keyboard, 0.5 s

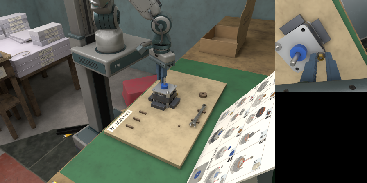R 73 442 756, 0 100 -1, -49 1 87, 15. Camera 545, -3 55 83, 100 5 0

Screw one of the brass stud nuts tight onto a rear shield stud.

> a1 w1 q60
